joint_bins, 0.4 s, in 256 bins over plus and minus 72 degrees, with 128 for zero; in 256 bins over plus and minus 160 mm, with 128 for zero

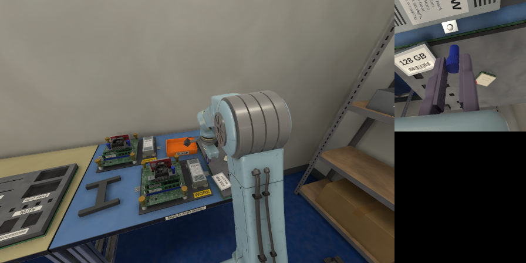R joints -14 16 -20 108 -12 68 62, 494 -23 78, 0 0 -100, 100 0 0, 15. Torso joints 387. Camera 26 160 528, 82 -23 -53, -28 -96 0

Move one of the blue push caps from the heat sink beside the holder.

135 131 127 131 133 121 120 0 128
